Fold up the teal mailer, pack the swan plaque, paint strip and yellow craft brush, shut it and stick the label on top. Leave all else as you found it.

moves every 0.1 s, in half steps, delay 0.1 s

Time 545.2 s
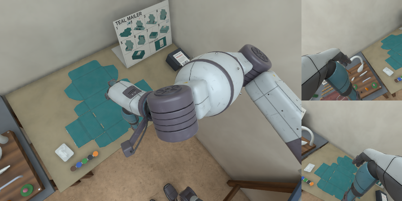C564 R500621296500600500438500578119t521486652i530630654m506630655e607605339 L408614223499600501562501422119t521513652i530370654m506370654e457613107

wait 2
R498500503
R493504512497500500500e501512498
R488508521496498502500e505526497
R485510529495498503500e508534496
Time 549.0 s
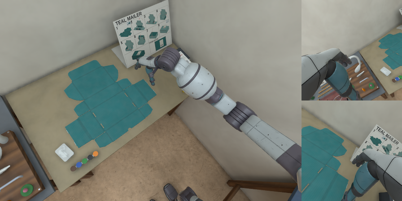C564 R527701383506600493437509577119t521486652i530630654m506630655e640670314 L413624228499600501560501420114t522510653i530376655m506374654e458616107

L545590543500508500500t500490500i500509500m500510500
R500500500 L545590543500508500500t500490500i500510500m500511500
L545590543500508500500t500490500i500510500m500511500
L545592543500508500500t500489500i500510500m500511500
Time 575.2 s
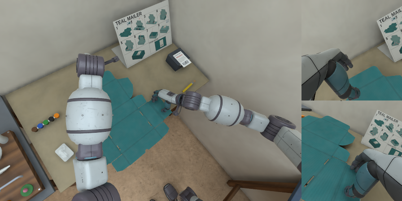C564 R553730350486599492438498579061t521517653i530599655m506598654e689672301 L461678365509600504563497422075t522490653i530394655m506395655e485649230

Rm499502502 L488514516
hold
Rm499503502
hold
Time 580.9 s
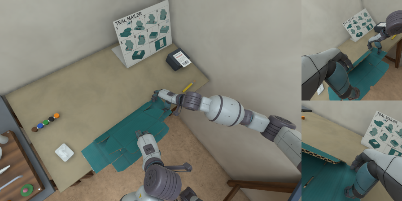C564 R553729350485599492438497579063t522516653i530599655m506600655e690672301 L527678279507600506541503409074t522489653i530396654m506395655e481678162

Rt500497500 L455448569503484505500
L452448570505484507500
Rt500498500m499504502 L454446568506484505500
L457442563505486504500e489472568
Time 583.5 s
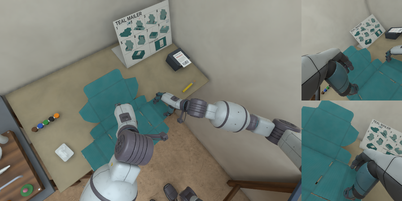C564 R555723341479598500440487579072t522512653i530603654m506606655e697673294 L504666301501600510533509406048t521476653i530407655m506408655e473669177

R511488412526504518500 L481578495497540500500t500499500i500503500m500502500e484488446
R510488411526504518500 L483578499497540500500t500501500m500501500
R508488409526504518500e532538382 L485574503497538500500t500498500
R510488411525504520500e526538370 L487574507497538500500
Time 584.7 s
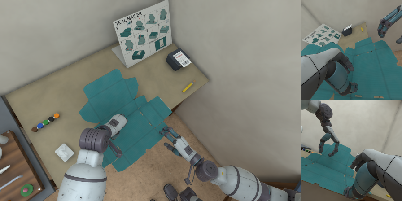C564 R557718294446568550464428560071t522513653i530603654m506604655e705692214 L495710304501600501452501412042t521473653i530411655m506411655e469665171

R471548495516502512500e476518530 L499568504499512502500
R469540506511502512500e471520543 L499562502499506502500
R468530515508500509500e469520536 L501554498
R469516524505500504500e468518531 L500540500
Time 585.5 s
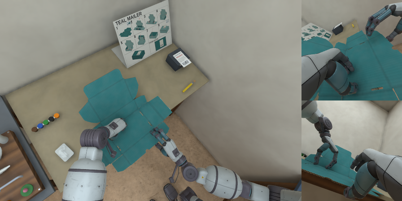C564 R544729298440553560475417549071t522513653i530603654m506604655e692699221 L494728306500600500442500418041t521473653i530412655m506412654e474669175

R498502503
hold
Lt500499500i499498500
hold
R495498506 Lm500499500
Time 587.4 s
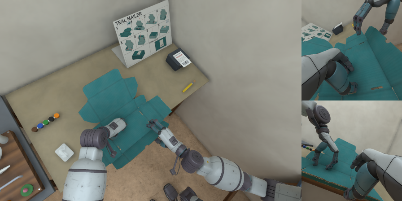C564 R539719305452577542458438566075t520508653i530603654m506604655e689701229 L494728306500600500442500418041t522472653i530411655m505411655e473669175

R465476538470494474500t502508500
R461482543471494475500t503509500
R458490543473492476500t503510499 Lm501499500
R457498545478490480500t504510499e442480605 Lt500501500i500498501
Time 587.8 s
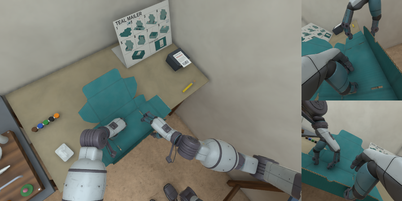C564 R533715311465591523445460574074t520509653i530603654m506604655e681700256 L494728306501600500442501418041t522472653i530411655m505411654e473669175

R458504546482488484500t503509500 Lm501500500
R460512545484488485500t503508500 Lm500501500
R463518540487488487500 Lt499501500
R475514529492492494500
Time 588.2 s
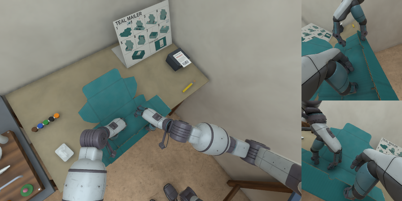C564 R525716319475597509435477572070t522513653i530603654m506604655e670696275 L494728306501600501442501418041t522472653i529411655m506411654e474669175

R492508514495496496500t500507500
R508502499490494490500t500506500 Li501498501
R519500492481490482500t499504500 Lt499501501
R519506489471490485500
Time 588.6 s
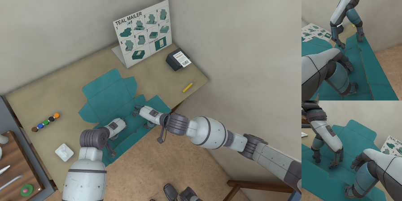C564 R525717319482598501429486569066t524517653i530603654m506604655e666693282 L494728306501600501442501418041t522472653i529411655m506411654e474669174

R510516487466490491500t498500500 Li501498500
R506522487463492496500
R501522486461492497500t498499501
R500522487463492499500t498499501
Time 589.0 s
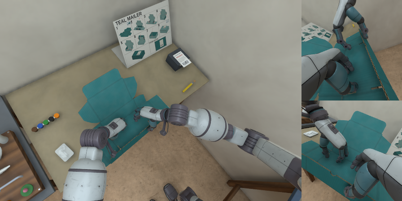C564 R528719314488597477424506564067t522516653i530603654m506604655e666690288 L494728306500600500443500418041t522472653i530411655m506411654e474669175

R500524487463494499500t499499500
R499526489467496500500 Lt498502500
R499526492474498500500t500499500
R500530497486500499500 Lt498503500
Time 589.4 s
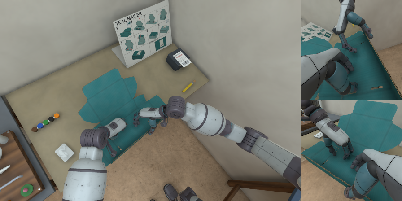C564 R528723310491587452421522556070t521513653i530603654m506604655e664689290 L494728306500600500443500418041t522472653i530411654m506411654e474669175

R501532498
R500532500t500501500 Lm499500500
R501534498
R502534497
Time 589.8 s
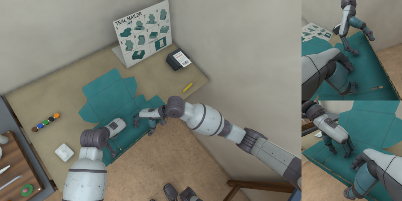C564 R528726310490587451420522556070t521512654i530603654m507601653e664689289 L494728306500600500443500418041t522472653i530411654m506411654e474669175

Li501499501
Rt501502499m497505503 Lt498503501
Rm497505504
Rm496506504 L498520496t498506500i501497500m501498500
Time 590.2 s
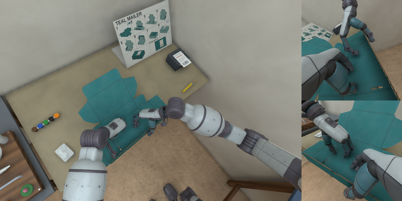C564 R528727310488587453420520557068t521513653i530603654m508600652e665690288 L494728306501600500443501418041t522472653i530411655m505411654e474669175

Rm496507505 L498498496t498508500i501495500m501497500
Rm496508505 L498468496
Rt500500501m495509506 L497442500502500501500t500503500
Rm495511505 L496430502502496501500t501498500i500501500
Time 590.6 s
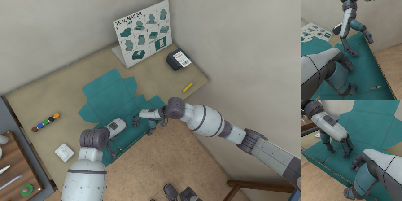C564 R527727310488588453420520557068t522513653i530603654m507599653e665690288 L494724305500600500443500418051t520479653i531407655m506408654e473669174

Rm495512505 L499446492501490498500i499502500
Rm495513504 L495458483504482498500t501498500
Rm495513504 L490470474508474496500t501499500
Rt499500500m495514504 L489478468509468495500
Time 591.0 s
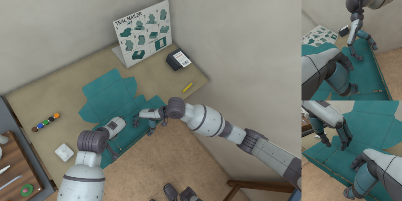C564 R527726310488587453420519557068t522512653i530603654m506600654e665690288 L494713302500600503451503413048t521477653i530408655m506408654e470666169

Rm495515504 L490482464509464495500
Rm495516504 L490484464511462496500
Rm495517504 L492484465511462496500
Rm496517504 L493486464511464496500
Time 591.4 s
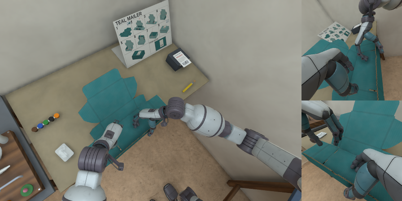C564 R528726310488587453420519557069t521512653i530603654m506600654e665690288 L492708295502599511476511404048t521476653i530408655m506408654e470667154

Rt500501500m496518504 L491488463508464496500
Rm496519503 L493492464508462496500
L494500462508462496500
Rm496520503 L497508462507462495500
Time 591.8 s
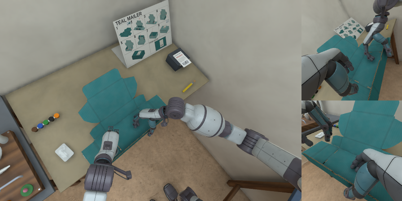C564 R528726310488587453420519557069t521512653i530603654m506600654e665690288 L491704287502598519503519402048t521476653i530408655m506408654e475670140

Rm495521503 L498514460507462495500
L500520462507464495500
Rt501501500m495522503 L501526463505466494500
L502530466504468495500
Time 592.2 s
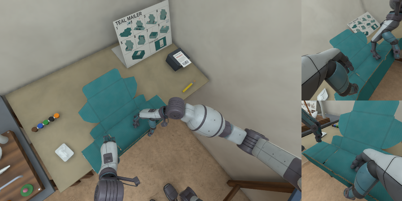C564 R528726310488588453420519557069t521512653i530603654m506601654e665690288 L491707277501597525532523408048t521476653i530408655m506408654e489678126

Rm496522503 L503540474502474497500
Rm496523502 L501552483501482498500
L499562494500490500500
Rm495524502 L497566500
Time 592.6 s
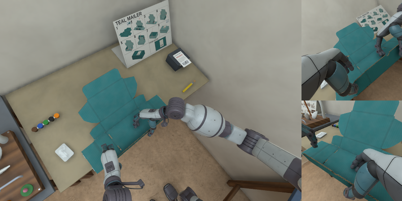C564 R528726310488588453420520557069t522513653i530603654m506602654e665690288 L491714272499596527545524414048t521476653i530408655m506408654e498683121

Rt500500499 L490554515499508502500
L480530528499518504500
Rt499500500m495524503 L477508538499526507500
L484500546498534509500
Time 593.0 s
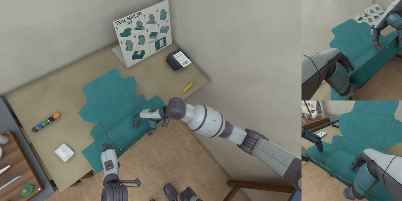C564 R528726309488588453420520557070t522512653i530603654m506602654e665690288 L489723276499596527538525411048t521476653i530408655m506408654e498684122

Rm495525503 L489494553497538508500t500499500
L495490557498536503500
L504488562497528498500t500498500
L516486564497520490500t500497500
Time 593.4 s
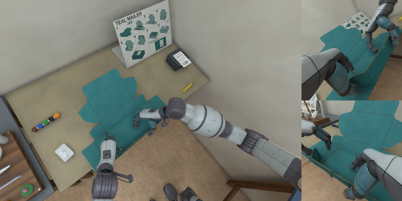C564 R528726309488588453420520557070t521512653i530603654m506602654e665690288 L488721286500597525513525404049t521478653i530408655m506408654e484676132

L530486562496512482500
Rt500502500 L540488552496506476500
Rm495526502 L545490536494496472500t501497500
L545494520491488470500e512516527
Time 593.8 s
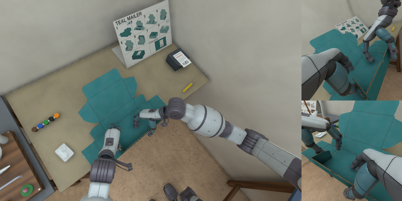C564 R528726309488588453420520557070t521512653i530603654m506602654e665690288 L497717297516596522511520403047t520476653i530408655m506408654e479675147

L537500509493486474500
L525502504495488483500
L512504502496492492500t502500499
L502500504500496497500
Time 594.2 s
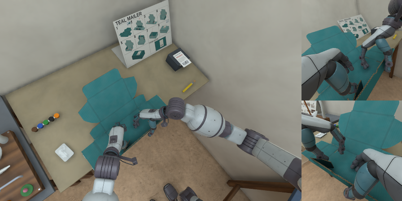C564 R528726309488588453420520557070t521512653i530603654m506603654e665690288 L504716298527594520521514403045t521473653i530408655m506408654e482678148

Rm495526502 L493486505504494498500t502502500
L485470503507490498500
L468456498509482495500t501502500
L449454490512474492500t500502500
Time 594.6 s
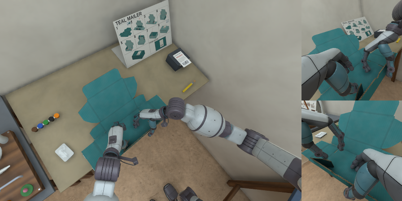C564 R528726309488588453420520557070t521512653i530603654m506603654e665690288 L502711298528593525526517405046t522475653i530408655m506408654e483679147

L425470476510470487500
L405492465506468482500t499500500
L396506461505468481500
L396512464503468480500
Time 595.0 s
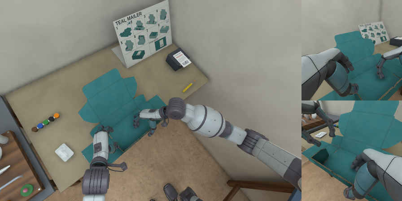C564 R528726309488588453420520557070t521513653i530603654m506603654e665690288 L486705292531588537548519415047t522476653i530408655m506408654e484678137

L404520480501472483500
L410528500501476486500
Rm495526502 L419544522500482487500
L428554540499486492500
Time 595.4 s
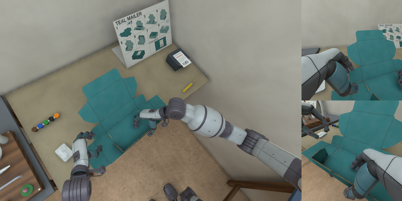C564 R528726309488588453420520557070t521513653i530603654m506603654e665690288 L467709289534583545565514426047t522476653i530408655m506408654e485677132

Rt500501501 L450558550499490494500
L479558549498492496500
L513556541
L539548528
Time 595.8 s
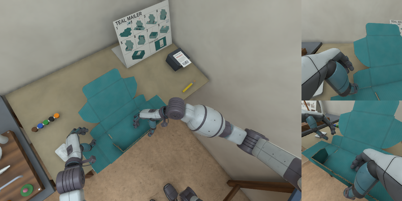C564 R528726309488588453420520557070t521512654i530603654m506603654e665690288 L458719298535581546571510430047t522476653i530408655m506408654e487681142

Rt500501500 L548526500
L547500476
Ri500497500m499507502 L544482464496500505500
Rt500505499i500495500m500500501 L547480463492500507500
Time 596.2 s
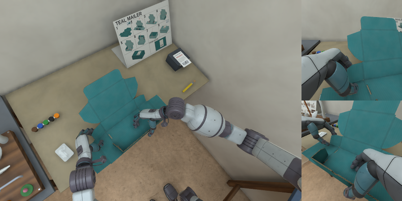C564 R528726309488588453420520557070t521512654i530603654m506603654e665690288 L468722296534582546571510430048t522476653i530407655m506408654e493686141

Rt500508499i500494500m500498501 L553480475491502508500
Rt500505500i500497500 L559482490493504509500
Rt500504500i500498500m498499502 L563482511496510512500
Rt499503500 L556486526498512512500i501502499e502506520
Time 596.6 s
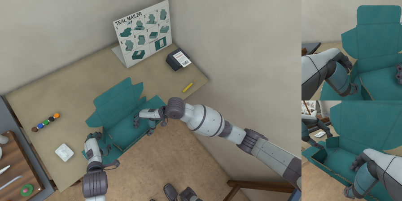C564 R528727310488588453420520557064t522514653i530598655m508599652e665690288 L479718291529586542569512429048t522476653i529407655m506408654e498688135

Rt499502500i500501500 L534492525501510508500
Rt499500500m498500502 Li501502500
Lt502501501
Ri500501500 Lt503501501
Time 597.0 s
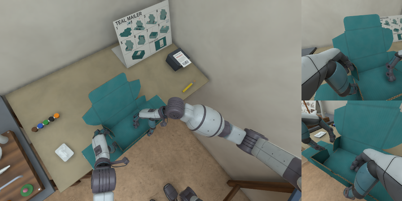C564 R527727310488588453420520557065t522513653i530598655m508599652e665690288 L485716294526588541565516425046t519475653i530409654m506408654e498688138

Rt499501500
Ri500501500 Lt503502501i500499500
Le473482499
Le448464495
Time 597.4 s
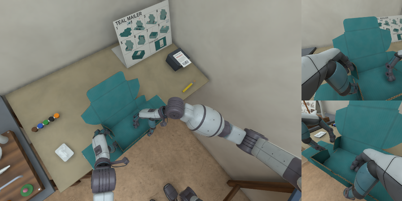C564 R527727310488588453420520557066t522512653i530599654m508599652e665690288 L485716294526588541564515425047t521476654i530409655m506408654e498688138

Lt502501500e440456496
Le444454496
Le446454501
Rt500501500 Le448454502
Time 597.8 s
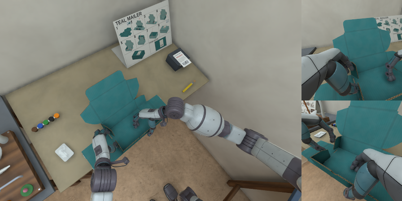C564 R527727310489588453420520557066t522512653i530599654m508599652e665690288 L485716294526588541564516425048t522477654i530409655m506408654e487680137

Lt501500499i499499500e452456503
L488492483504496501500t501504499i499495500m500496500e469462478
L475478454512492504500t501508499i500490500m500493500
L475478442513486506500t499510500i500486500m500490500
